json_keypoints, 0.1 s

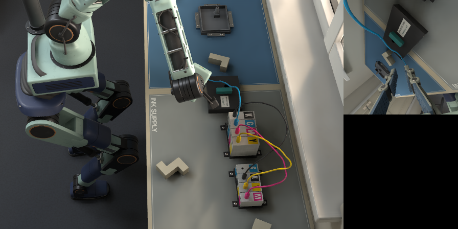R 429 -179 107, 29 64 -72, -57 -49 -66, 22. Base. Camera 196 -1036 1275, 9 53 -84, 99 -16 0
{"arm": {"points": [394.5, -255.1, 192.7, 440.8, -168.5, 120.6, 417.1, -189.1, 92.9]}, "base": [0.0, 0.0, 0.000]}

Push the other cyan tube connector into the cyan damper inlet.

{"arm": {"points": [410.4, -228.0, 181.6, 440.3, -135.5, 108.2, 409.4, -153.6, 85.1]}, "base": [-0.1, 0.0, 0.000]}
